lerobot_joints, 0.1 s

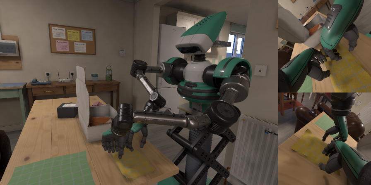R joints 104 2 -112 89 56 -70 99, 513 109 839, 1 -1 -100, 100 -1 1, 33, tips 15 23 124, 21 71 125, 4 71 125, -13 71 122, -28 73 109. L joints 69 24 -50 58 88 -82 -68, 600 112 838, -1 -1 -100, -1 100 -1, 33, tips 15 -23 124, 21 -71 126, 4 -71 125, -13 -71 122, -28 -73 110. Torso joints 219. Base. Camera 796 638 1205, -47 -86 -21, -88 47 3
{"right_j1.pos": 104.0, "right_j2.pos": 2.2, "right_j3.pos": -111.9, "right_j4.pos": 88.6, "right_j5.pos": 56.0, "right_j6.pos": -70.5, "right_j7.pos": 99.3, "right_grip.pos": 35, "right_thumb_x.pos": 15.3, "right_thumb_y.pos": 22.5, "right_thumb_z.pos": 124.2, "right_index_x.pos": 21.0, "right_index_y.pos": 70.8, "right_index_z.pos": 125.4, "right_middle_x.pos": 3.9, "right_middle_y.pos": 71.2, "right_middle_z.pos": 125.0, "right_ring_x.pos": -12.5, "right_ring_y.pos": 71.2, "right_ring_z.pos": 121.8, "right_little_x.pos": -27.8, "right_little_y.pos": 73.1, "right_little_z.pos": 109.2, "left_j1.pos": 69.3, "left_j2.pos": 24.3, "left_j3.pos": -50.2, "left_j4.pos": 58.0, "left_j5.pos": 88.2, "left_j6.pos": -81.7, "left_j7.pos": -68.1, "left_grip.pos": 34, "left_thumb_x.pos": 15.2, "left_thumb_y.pos": -22.9, "left_thumb_z.pos": 124.5, "left_index_x.pos": 20.9, "left_index_y.pos": -70.7, "left_index_z.pos": 125.5, "left_middle_x.pos": 4.0, "left_middle_y.pos": -71.1, "left_middle_z.pos": 125.3, "left_ring_x.pos": -12.6, "left_ring_y.pos": -71.4, "left_ring_z.pos": 121.7, "left_little_x.pos": -27.9, "left_little_y.pos": -73.0, "left_little_z.pos": 109.6, "t1.pos": 219.4, "forward.pos": 0.0, "left.pos": 0.0, "turn_left.pos": 0.0}

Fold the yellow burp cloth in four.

{"right_j1.pos": 102.3, "right_j2.pos": 1.6, "right_j3.pos": -113.3, "right_j4.pos": 87.6, "right_j5.pos": 54.4, "right_j6.pos": -69.3, "right_j7.pos": 100.4, "right_grip.pos": 35, "right_thumb_x.pos": 15.2, "right_thumb_y.pos": 22.7, "right_thumb_z.pos": 124.5, "right_index_x.pos": 21.0, "right_index_y.pos": 70.9, "right_index_z.pos": 125.4, "right_middle_x.pos": 3.9, "right_middle_y.pos": 71.2, "right_middle_z.pos": 125.0, "right_ring_x.pos": -12.5, "right_ring_y.pos": 71.3, "right_ring_z.pos": 121.7, "right_little_x.pos": -27.8, "right_little_y.pos": 73.3, "right_little_z.pos": 109.2, "left_j1.pos": 68.3, "left_j2.pos": 23.9, "left_j3.pos": -51.0, "left_j4.pos": 56.7, "left_j5.pos": 88.4, "left_j6.pos": -80.2, "left_j7.pos": -69.7, "left_grip.pos": 34, "left_thumb_x.pos": 15.3, "left_thumb_y.pos": -22.8, "left_thumb_z.pos": 124.5, "left_index_x.pos": 20.9, "left_index_y.pos": -70.7, "left_index_z.pos": 125.5, "left_middle_x.pos": 4.0, "left_middle_y.pos": -71.1, "left_middle_z.pos": 125.3, "left_ring_x.pos": -12.6, "left_ring_y.pos": -71.4, "left_ring_z.pos": 121.6, "left_little_x.pos": -27.8, "left_little_y.pos": -73.2, "left_little_z.pos": 109.6, "t1.pos": 221.0, "forward.pos": 0.0, "left.pos": 0.2, "turn_left.pos": 0.0}
